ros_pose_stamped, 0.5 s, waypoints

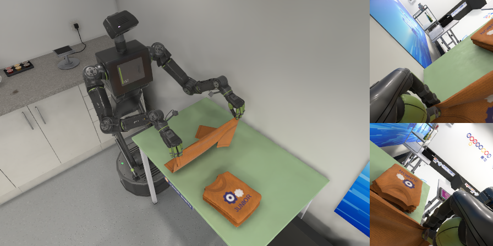R 674 -68 987, 30 1 -95, 95 3 30, 0, tips 16 38 124, 21 51 126, 5 50 126, -12 47 122, -28 49 110. L 660 353 986, 30 1 -95, -95 -4 -30, 0, tips 15 -37 125, 22 -51 126, 7 -51 125, -12 -47 122, -27 -49 110. Base. Camera 1399 -516 1986, -61 41 -68, 60 80 -4
right_pose: {position: {x: 0.6735, y: -0.0676, z: 0.9869}, orientation: {x: 0.688, y: 0.710, z: 0.109, w: 0.107}}
right_gripper: {position: 0.0000}
right_thumb: {thumb_x: 0.0159, thumb_y: 0.0377, thumb_z: 0.1244}
right_index: {index_x: 0.0212, index_y: 0.0511, index_z: 0.1259}
right_middle: {middle_x: 0.0054, middle_y: 0.0499, middle_z: 0.1259}
right_ring: {ring_x: -0.0124, ring_y: 0.0473, ring_z: 0.1220}
right_little: {little_x: -0.0280, little_y: 0.0487, little_z: 0.1096}
left_pose: {position: {x: 0.6596, y: 0.3528, z: 0.9859}, orientation: {x: -0.715, y: 0.683, z: -0.105, w: 0.109}}
left_gripper: {position: 0.0000}
left_thumb: {thumb_x: 0.0155, thumb_y: -0.0368, thumb_z: 0.1248}
left_index: {index_x: 0.0215, index_y: -0.0511, index_z: 0.1259}
left_middle: {middle_x: 0.0068, middle_y: -0.0506, middle_z: 0.1253}
left_ring: {ring_x: -0.0125, ring_y: -0.0472, ring_z: 0.1219}
left_little: {little_x: -0.0272, little_y: -0.0488, little_z: 0.1096}
base: {forward: 0.0000, left: 0.0000, turn_left: 0.000}

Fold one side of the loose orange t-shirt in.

right_pose: {position: {x: 0.6793, y: -0.0689, z: 1.0050}, orientation: {x: 0.686, y: 0.708, z: 0.120, w: 0.118}}
right_thumb: {thumb_x: 0.0209, thumb_y: 0.0794, thumb_z: 0.0996}
right_index: {index_x: 0.0184, index_y: 0.0252, index_z: 0.1129}
right_middle: {middle_x: 0.0049, middle_y: 0.0366, middle_z: 0.1184}
right_ring: {ring_x: -0.0124, ring_y: 0.0481, ring_z: 0.1220}
right_little: {little_x: -0.0279, little_y: 0.0486, little_z: 0.1097}
left_pose: {position: {x: 0.6656, y: 0.3521, z: 1.0034}, orientation: {x: -0.713, y: 0.681, z: -0.117, w: 0.121}}
left_gripper: {position: 0.0003}
left_thumb: {thumb_x: 0.0215, thumb_y: -0.0808, thumb_z: 0.0990}
left_index: {index_x: 0.0179, index_y: -0.0243, index_z: 0.1115}
left_middle: {middle_x: 0.0050, middle_y: -0.0391, middle_z: 0.1191}
left_ring: {ring_x: -0.0125, ring_y: -0.0474, ring_z: 0.1219}
left_little: {little_x: -0.0271, little_y: -0.0487, little_z: 0.1096}
base: {forward: -0.0002, left: 0.0000, turn_left: 0.000}
